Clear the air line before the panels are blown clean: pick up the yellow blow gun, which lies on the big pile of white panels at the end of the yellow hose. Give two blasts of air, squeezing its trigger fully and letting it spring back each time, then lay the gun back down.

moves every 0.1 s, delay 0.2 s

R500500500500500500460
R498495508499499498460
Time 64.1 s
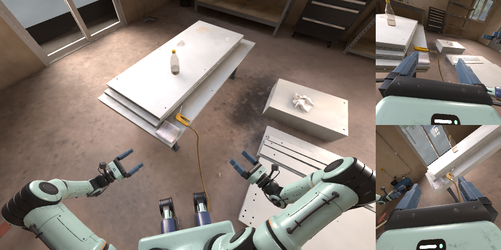C558 R562676316439507579576536555094e603597270 L435689320574507567567496426094e398614259

R494487520498498494460
R484475535497497488483
R473466546496496484500
R460462551495496481500
R450464551494496479500
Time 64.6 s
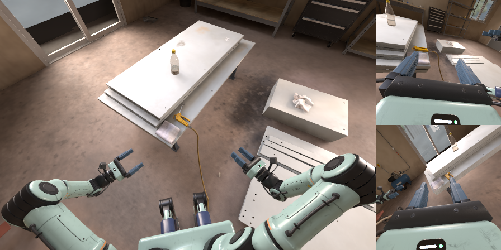C558 R559671323438513578577531556044e598591270 L435689320574507567567496426094e398614259

R445474552494496479500
R445486556494495479500
R448500560494495479500
R450513563494495478500
R452526561494495478500
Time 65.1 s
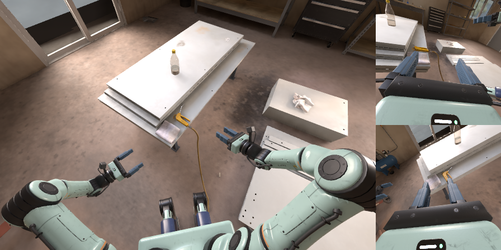C557 R538661347441538571579512560044e579574267 L435689320574507567567496426094e398614259

R453537559494495478500
R457548554494495479500
R460557550494495479500
R464564546494495478500
R468570542494495478500
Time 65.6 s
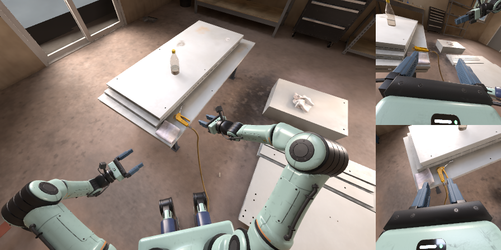C558 R521672368449558564576495565044e575583282 L435689320574507567567496426094e398614259

R472574538494495478500
R475577534494495478500
R479578530494495478500
R482576525495495479500
R487568520496496482500
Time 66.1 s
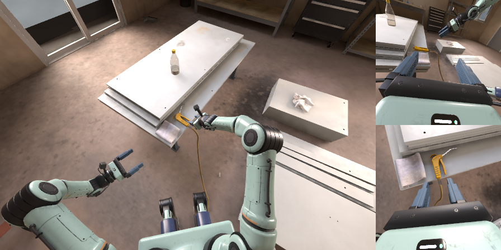C558 R508702385466577554567479572044e554608304 L435689320574507567567496426094e398614259

R491556514497496485500
R495541509497497489500e477542507
R497529506498498492500e484529502
R498518504e487518501
R499511502e493510500
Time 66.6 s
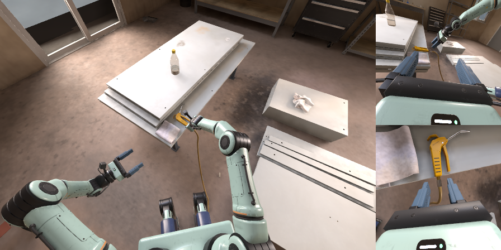C558 R504723391480585549558470576044e543629309 L435689320574507567567496426094e398614259

R500506501500500499500e495506501
Re498502500
hold
hold
R500502500
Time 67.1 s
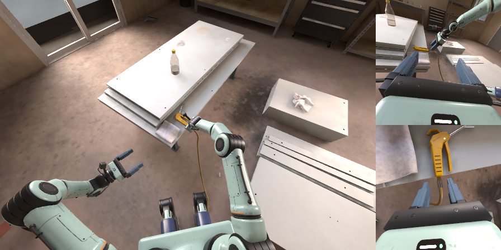C558 R503726392481585548557469576044e541631309 L435689320574507567567496426094e398614259

R502510502
R504520504500501500500
R507532507
R507537509
R507533508500501500500
R506525506
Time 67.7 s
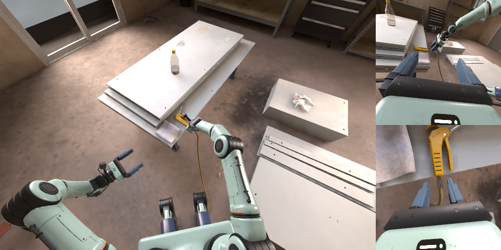C558 R504731393482586548557469576044e541637309 L435689320574507567567496426094e398614259

hold
hold
R500502501
hold
hold
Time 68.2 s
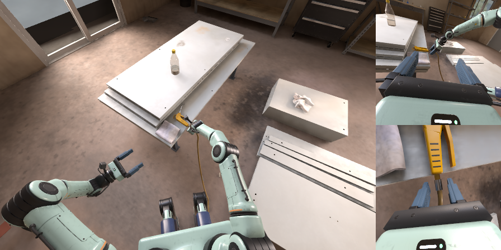C558 R506740395482586548558470575044e540649309 L435689320574507567567496426094e398614259

hold
R500500500500500500460 L500500500500500500492
R500500500500500500460
R500500500500500500460
R500500499500500500484
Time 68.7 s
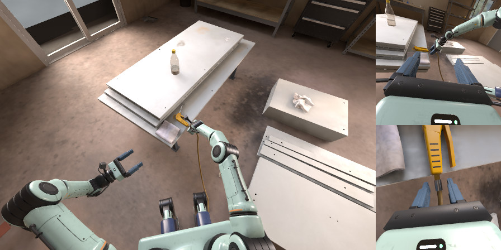C558 R506740395482586549558469575029e540650308 L435689320574507567567496426086e398614259

hold
hold
R500495497 L507503500499501497500
R503487491 L519509499496503492500
R507476479498500503500 L534516499493505485500
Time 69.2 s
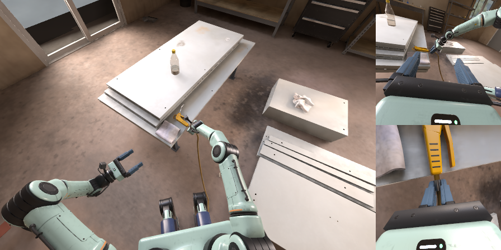C558 R506740395482586549558469575016e540649309 L435689320574507567567495426086e398614259

R513467462494501511500 L548522498490507479500
R519463446489501517500 L557526498488508475500
R522463435486501522500 L563529497487509473500
R521464429485501523500 L565529497487509472500
R521467427485501524500 L566529498486509472500
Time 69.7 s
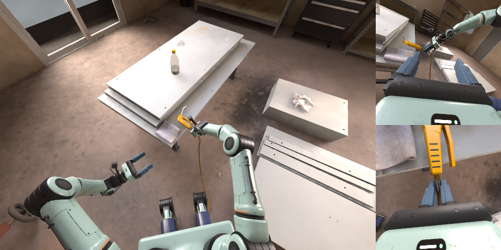C557 R508731384471586541562485577016e553629312 L450700323580494559555469423086e396631270

R522471425485501524500 L566529498486509472500
R524475424484501525500 L566528499486509472500
R525479424485501525500e589520446 L566528499486509472500
R525482424485501525500e584532438 L565526501486509472500
R525484426486501525500e575539432 L566525502486509472500
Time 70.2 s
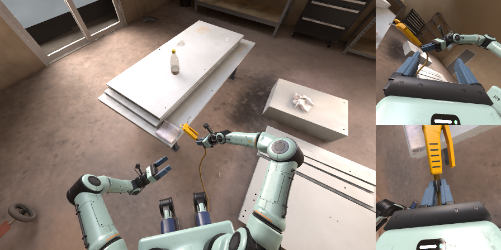C558 R521719350445580523563522575016e592624294 L480709319580472552526438426086e410656273

R524487431486501523500e565542429 L566523503487509472500
R522489439488501521500 L565520505487508472500
R519492448490501518500e538540437 L561515507487508474500
R514494461493501514500e525533451 L553506510489507477500
R509497477e515522467 L542499511491506482500
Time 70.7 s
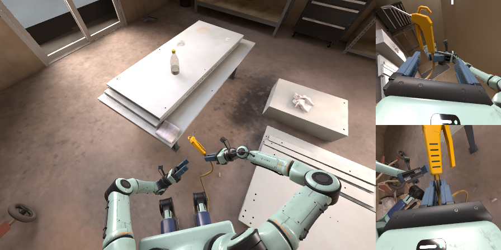C558 R529715325425565512554550568016e614635273 L503718320573453550493423437086e427677275

R504499489498500504500e506511485 L530496510493504487500
R501499496499500502500 L516496507
R500499499
L502500502499500499500
hold
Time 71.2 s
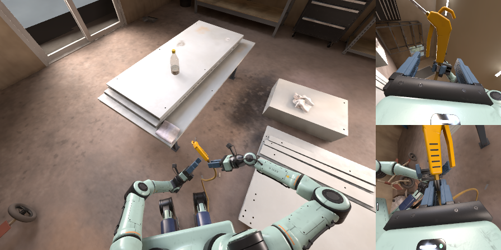C558 R532714317419558509549558564016e621644261 L517717324565443550472421446086e444688274

hold
hold
L507494505
L514488510
L522481516
L525478519
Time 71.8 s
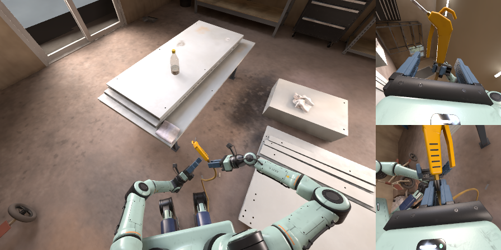C558 R533714317419558509549559564016e621644261 L519717325565443551471420447086e445688275

L522480517
L517485513
L510491507
hold
hold
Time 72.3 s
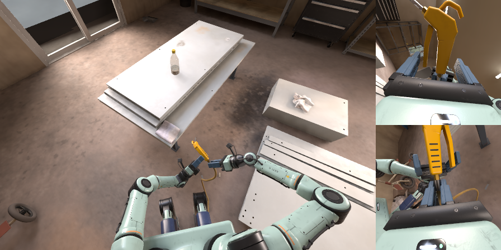C558 R532714317419558509549559564016e621644261 L527709331565443550471420447086e449684278

hold
hold
L500500500500500500460
L500500500500500500460
L500500500500500500460
L500499500500500500483
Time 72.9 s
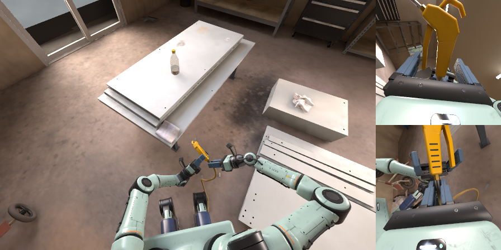C558 R532714317419558509549559564016e621644260 L528709332565443551471420447069e449684278

L500501501500500500500
hold
L500501501
hold
hold
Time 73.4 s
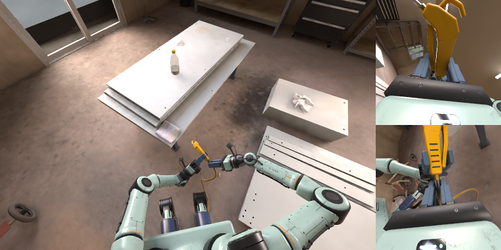C558 R533714318419558509549558565016e621644260 L528708331565442550471421447043e449684279

hold
L500500500500500500500
hold
hold
hold
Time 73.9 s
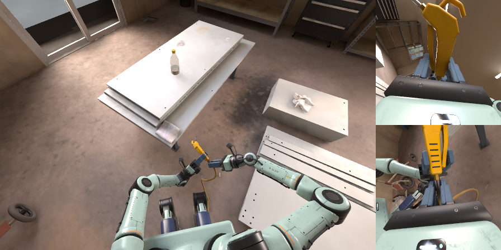C558 R533714318419558509549558565016e621644260 L528708331565442550471421447043e449684279

L500501501500500500540
hold
L501499499
hold
hold
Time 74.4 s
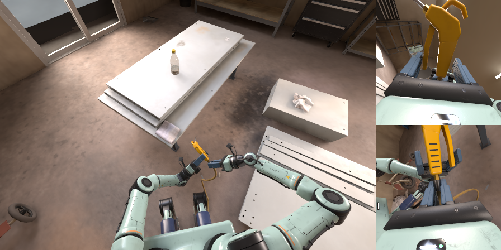C558 R533714317419558509549559564016e621644260 L528708331565442550471421447083e449684278

hold
L500500500500500500460
L500500500500500500460
L500500500500500500468
hold
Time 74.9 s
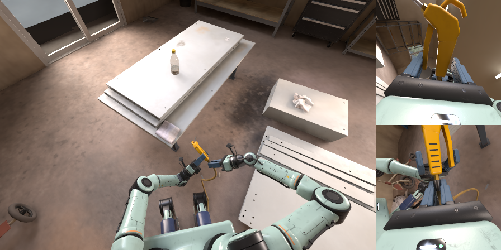C558 R532713317419558509549558565016e621644261 L528709331565443550471420447054e449684278

hold
hold
hold
hold
L500500500500500500500
